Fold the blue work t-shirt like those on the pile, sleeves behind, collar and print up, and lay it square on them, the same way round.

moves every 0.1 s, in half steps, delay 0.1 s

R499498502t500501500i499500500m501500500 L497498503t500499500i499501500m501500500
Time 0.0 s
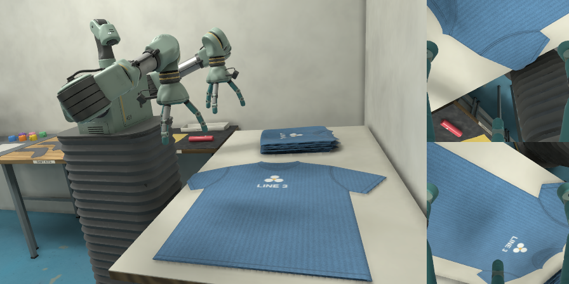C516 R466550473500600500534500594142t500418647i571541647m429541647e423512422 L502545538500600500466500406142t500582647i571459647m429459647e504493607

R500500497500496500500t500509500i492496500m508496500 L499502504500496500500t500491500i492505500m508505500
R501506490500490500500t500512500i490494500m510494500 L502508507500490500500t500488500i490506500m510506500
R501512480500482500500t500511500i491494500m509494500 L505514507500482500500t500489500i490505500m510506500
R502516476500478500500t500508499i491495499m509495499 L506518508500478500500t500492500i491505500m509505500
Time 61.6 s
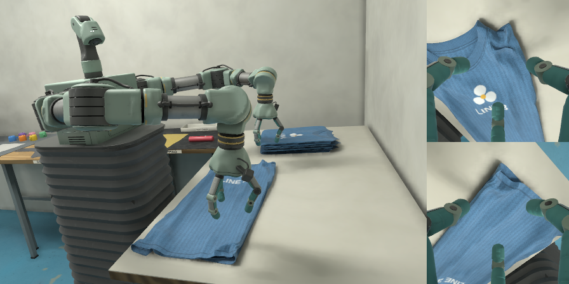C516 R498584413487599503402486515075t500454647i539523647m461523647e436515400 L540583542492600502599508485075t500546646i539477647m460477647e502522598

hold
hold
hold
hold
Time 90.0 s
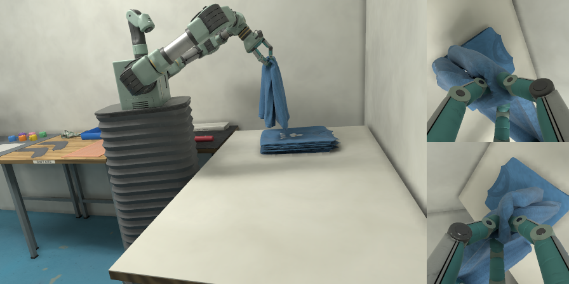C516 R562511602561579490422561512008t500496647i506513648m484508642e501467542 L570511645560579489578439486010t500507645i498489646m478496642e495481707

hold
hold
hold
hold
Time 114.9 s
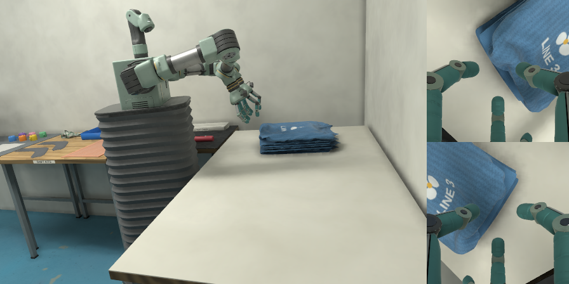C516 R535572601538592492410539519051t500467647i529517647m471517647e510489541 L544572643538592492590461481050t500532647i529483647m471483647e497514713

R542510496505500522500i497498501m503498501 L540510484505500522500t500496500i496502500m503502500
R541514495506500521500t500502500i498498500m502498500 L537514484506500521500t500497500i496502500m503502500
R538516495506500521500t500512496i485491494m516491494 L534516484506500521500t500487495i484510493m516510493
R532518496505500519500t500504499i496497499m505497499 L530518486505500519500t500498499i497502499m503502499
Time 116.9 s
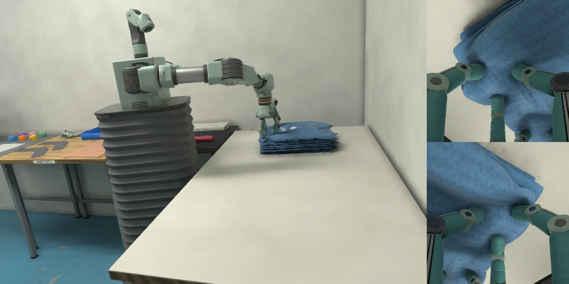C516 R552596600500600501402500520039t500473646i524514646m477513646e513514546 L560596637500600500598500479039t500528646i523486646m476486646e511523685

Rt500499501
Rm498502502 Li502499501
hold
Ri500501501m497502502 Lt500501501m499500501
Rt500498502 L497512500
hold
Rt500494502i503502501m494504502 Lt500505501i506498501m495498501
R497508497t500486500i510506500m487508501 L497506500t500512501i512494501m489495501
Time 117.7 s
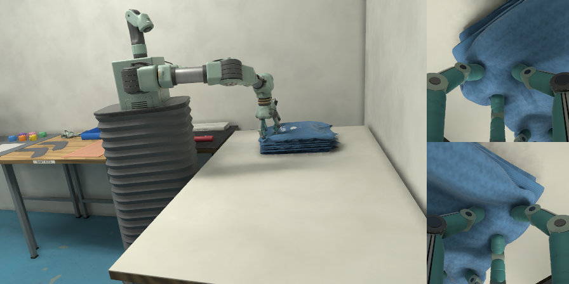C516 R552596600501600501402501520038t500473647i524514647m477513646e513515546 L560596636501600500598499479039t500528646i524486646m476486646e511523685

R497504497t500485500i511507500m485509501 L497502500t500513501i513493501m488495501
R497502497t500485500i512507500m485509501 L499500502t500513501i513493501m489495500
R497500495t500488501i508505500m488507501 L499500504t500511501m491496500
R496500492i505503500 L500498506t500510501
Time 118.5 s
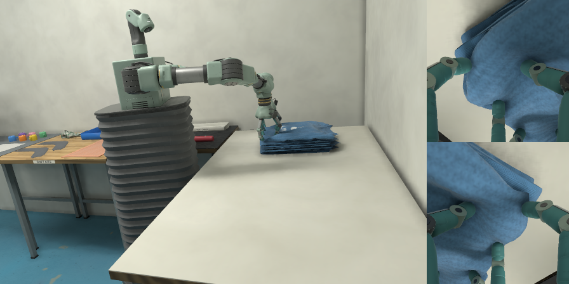C516 R552596600500600501402500520058t500463646i532519645m467519646e512514545 L560596637500600500598500479063t500538646i536479647m466481646e510523686

R493500489t500515495i484491494m518490493 L499500510t500481494i478513492m523513491
R493498489t500504501i498499502m504498502 L498498509t500492499i492505499m510505498
R493498489t500500503i504502505m499502504 L499498510t500499502i503498504m503500502
R493500489t500499503i505503505m498503504 L499498510t500501503i505497504m502499502
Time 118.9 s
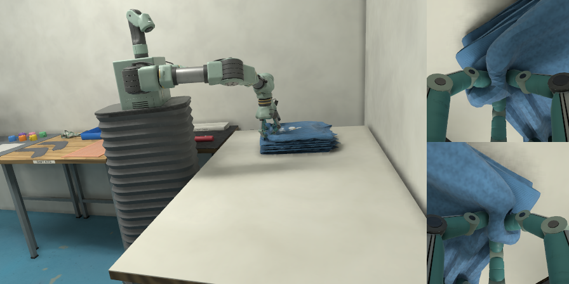C516 R552596598500600501402500520016t500481642i511507639m486506640e512514543 L561596638500600500598500479018t500519641i513493640m483492641e510523686

R495502491 L499500510t500501502i505497503m501499501
R495502491t500500501 L499500507t500501502m501499501
R496502492t500499501i502501502m501502501 Lt500501501i503498502m501499501
Ri503501502m500502501 Lt500501501i503498502m501499501
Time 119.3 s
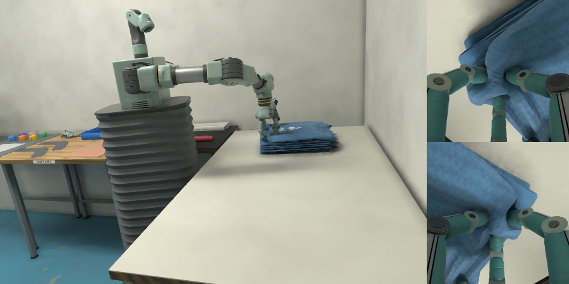C516 R552596597500600501402500520024t500479645i516509644m482508645e512514542 L561596639500600500598500479026t500520645i519490644m480491645e510523687

Ri503501501 Lt500502501m502499500
Rt500498501 Li502499501m502499500
Ri501501500
Rm500501500 Li501499500
Ri501501500 Lm501499500
Li501499500
Lt500502501
Ri501500501
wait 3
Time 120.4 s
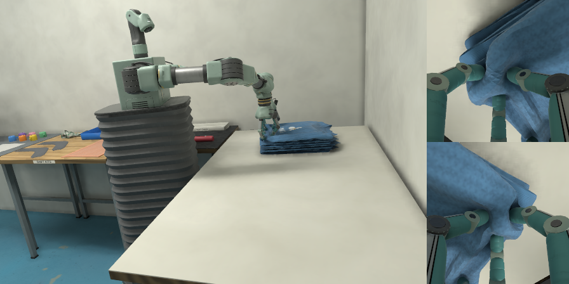C516 R551596597500600501402500520029t500479645i520511646m479510646e512514542 L561596640500600500598500479032t500521646i523487646m478489646e510523687

Rt500498501
hold
Rm501501500
R498500496t500494502i504502500m497503501 L499498502t500506502i503498501m498497501
R498498496t500486502i511506501m490507501 L499496502t500514502i509495501m491493501
R498496496t500480501i516509500m485510500 L499494502t500520501i513492500m486490500
R497494497t500481501i513508500m485509500 L499494502t500519500i512493500m487491500
Rt500484500m488508500 Lt500515499m489493499
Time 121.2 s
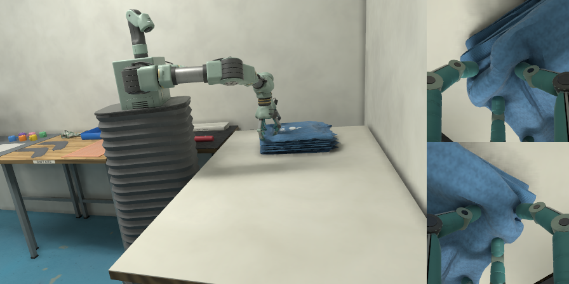C516 R551596597500600501402500520055t500466646i532518647m470517646e512514542 L561596640500600500598500479056t500535647i532481647m469482647e510522687

R497496497t500488500m491506500 Lt500511499m492495499
Rm494504500 Lt500507500m494496499
Rt500495500 Li499501500m498498500
Rt500502500i496497499m503498500 Lt500494500i493504499m507504500
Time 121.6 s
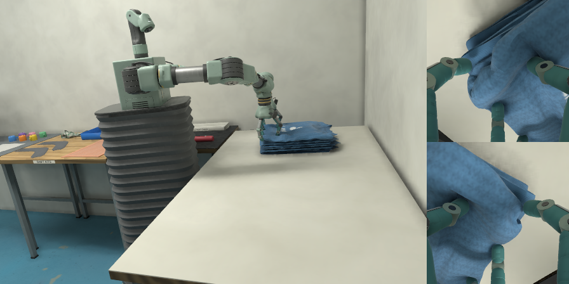C516 R551595597500600501402500520075t500453646i537521647m460524646e512513542 L561595640500600500598500479075t500547646i537478647m460477646e510522687

Rt500511499i487493497m513492498 Lt500485498i485509496m517510497
Rt500519497i479488493m523487494 Lt500478496i477514492m526515493
Rt500519496i479488493m523486493 Lt500482496i481511493
Rt500512498i488493497m513492497 Lt500491499i491505498m510506498
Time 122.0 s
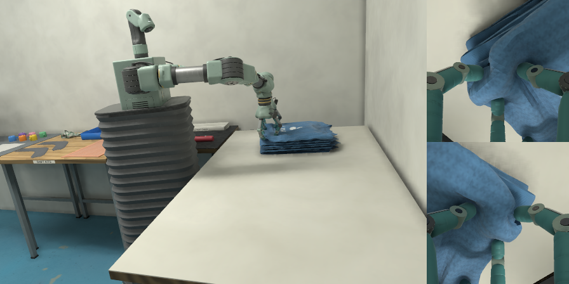C516 R552595597500600501402500520043t500466644i522513643m474515643e512513542 L561595640500600500598500479036t500530644i520489642m478487642e510522687

Rt500505500i497498501m504498501 Li500500503m502501502
Rt500501502i502501504m499501503 L497496500t500501502i503498504m498499503
Rt500500502i503502503m499502502 Lt500501502i503498503m498498502
Rm499501502 Li503498502m498498502
Rt500500501i502501501m499501501 Lm498499502
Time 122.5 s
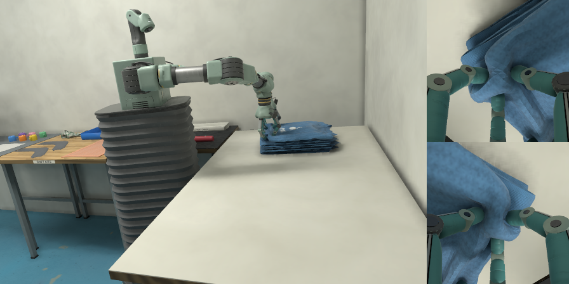C516 R551595597500600501402500520032t500473645i518510644m479512645e512513542 L561595640500600500598500479031t500527645i519489644m480488644e510522687

Ri502501502m499501501 Lt500501501i502499501
Rt500499501m499501501 Li502499501m498499501
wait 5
Rt500493502i507504502m493504502 Lt500507502i507496502m493496502
Rt500476503i523513503m479512503 Lt500524503i522487503m478487503
Rt500464501i535520501m467519501 Lt500536501i534480501m467481501
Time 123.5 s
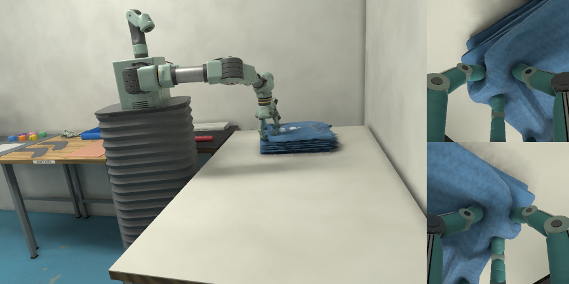C516 R551595597500600501402500520042t500469647i523513647m474515647e512513542 L561595640500600500598500479043t500531647i524486647m475486647e510522688

R498498499t500465498i532518498m469518498 Lt500534499i531482499m470483499
Rt500472496i520512497m478513496 Lt500527496m476486496
Rt500481496m491505498 Lt500518496m485491497
Rt500488497 Lt500511496m491494497
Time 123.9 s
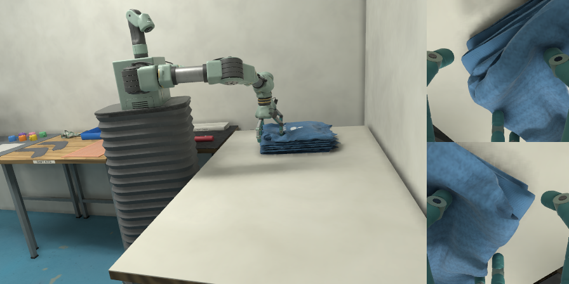C516 R551595597500600501402500520119t500430646i557533647m441534646e512513542 L561595640500600500598500479119t500570646i557467647m442467647e510522688

Rt500494498m500499501
Rt500499499m501499500 Lt500501499m502501500
Rt500501500 Lt500499501m504503502
R497496497t500502501 Lt500496502m505503502
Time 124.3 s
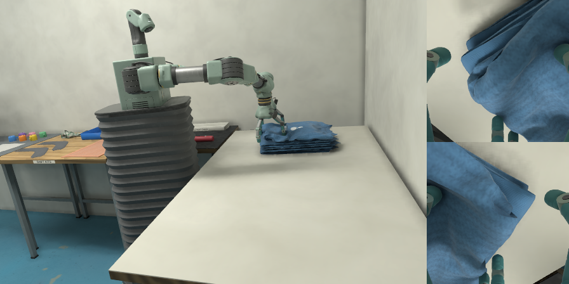C516 R551595597500600501402500520126t500423644i558534647m441534647e512513542 L561595640500600500598500479129t500577643i559466647m437463645e510522688

Rt500504501 L498496499t500495503
Rt500505502 L498494499t500490503i494504501m508505502
R496496499t500505502 Lt500486503i487508502m514508502
R497494500t500505501 L496494499t500481502i479512501m521512501
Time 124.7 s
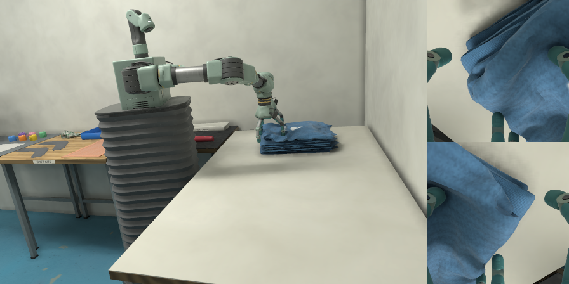C516 R552595597500600501402500520123t500428645i558534646m441534646e512513542 L561595640500600500598500479117t500569647i556468647m444467647e510522687

Rt500504501 L496494499t500487501i485508500m515509500
R498492499t500504501 Lt500493499i494504499m507504499
R497492497 L497492500t500495498i498501498m503502498
R497490497t500501500 L497490500t500495499
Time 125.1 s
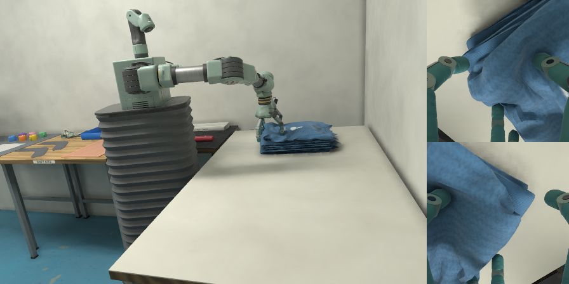C516 R552595597500600501402500520120t500432647i558534646m441534646e512513542 L561594640500600500598500479082t500554648i540477648m460477648e510521688

R496490499 L498488499t500495499i499501499
Rt500499500 Lt500495500i498501500m502501500
L497494497
Lt500501500i503498500m497498500
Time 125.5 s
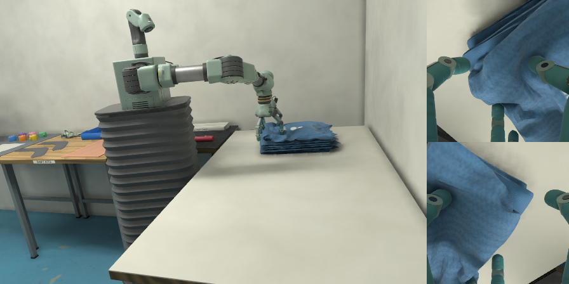C516 R551594597500600501402500520120t500432647i558534646m441534646e512512541 L561593640500600500598500479075t500548647i539478646m462478646e510521688

Lt500510500i511494500m489493500
Lt500518500i518490500m482489500
Lt500518500i517490500m483490500
hold
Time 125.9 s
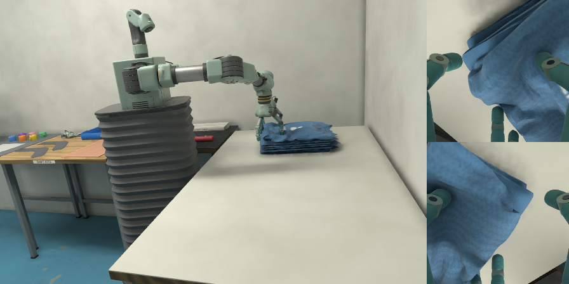C516 R551594597500600501402500520120t500432647i558534646m441534646e512512541 L561593640500600500598500479102t500560647i551471647m449470647e510521688

hold
hold
hold
R498494499 L497496500m499500500
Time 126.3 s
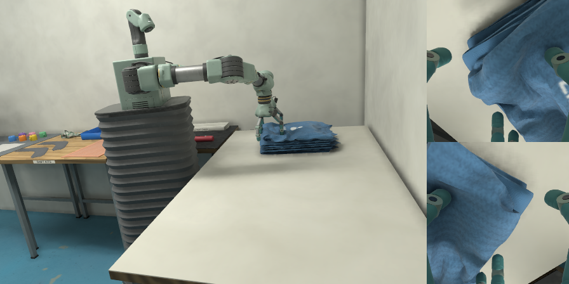C516 R551594597500600501402500520120t500432647i558534646m441534646e512512541 L561593640500600500598500479119t500568647i558466647m442466647e510521688

R497486497 L497486500
R497474497 L497474500
R495462496 L499460502
R497454495 L497454503
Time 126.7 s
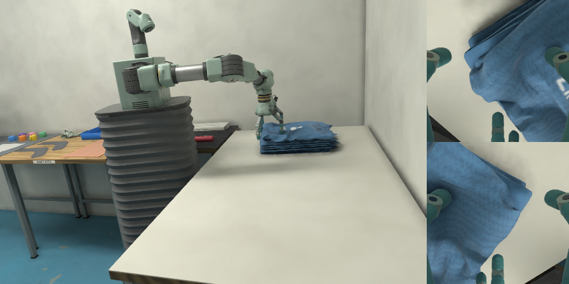C516 R551591597500600501402500520120t500432647i558534646m441534646e512511541 L561591640500600500598500479119t500568647i558466647m441466647e510520688

R496450492 L499450504
R496446492 L499446504
R495444491 L499442504
R496438492 L498438506
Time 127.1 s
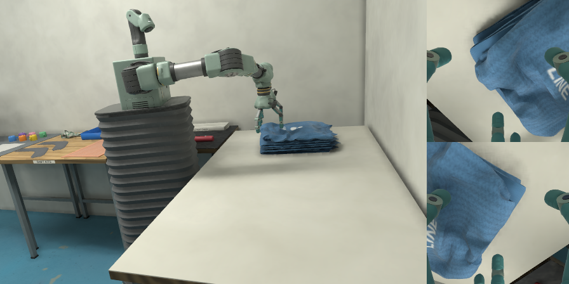C516 R551583596500600501402500520120t500432647i558534646m441534646e512505539 L561582641500600500598500479119t500568647i558466647m441466647e510515689

R495434491498500499500 L498434506
R495430491500500497500 L498432509498500499500
R495428488500500494500 L499428510498500496500
R495428488499500492500 L498428512499500492500
